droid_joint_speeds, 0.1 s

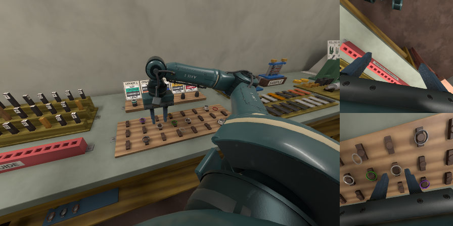R joints 97 72 -82 119 -81 102 -101, 375 -312 36, 1 0 -100, 51 86 0, 38. L joints 142 37 -116 91 130 -98 47, 427 196 207, 0 0 -100, 0 100 0, 110. Torso joints 333. Base. Head -48 35. Camera 89 -65 332, 55 -60 -57, -74 -67 0

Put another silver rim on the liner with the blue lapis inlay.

[-0.11, 0.03, -0.05, 0.05, -0.10, -0.12, -0.01, 0.65, 0.00, 0.00, 0.00, 0.00, 0.00, 0.00, 0.00, 0.00, 0.000, 0.000, 0.000, 0.00, 0.00, 0.00]
